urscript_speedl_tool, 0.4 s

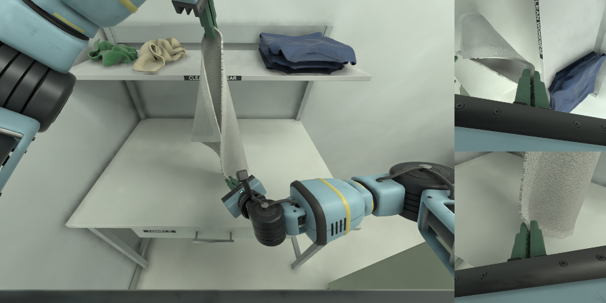R 10 437 325, -37 42 83, 79 -32 52, 3. L -35 50 444, 15 82 56, 37 -57 73, 3. Base. Head 0 43. Camera 1413, 0 68 73, 100 0 0

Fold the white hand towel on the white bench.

speedl(in_tool([-0.002, 0.005, -0.001, 0.00, -0.01, -0.01]), a=5) # right
rq_move(255) # right
speedl(in_tool([0.001, -0.001, 0.000, 0.00, 0.00, 0.00]), a=5) # left
rq_move(255) # left
set_base([0.000, 0.000, 0.000])
set_head([0.00, 0.00])
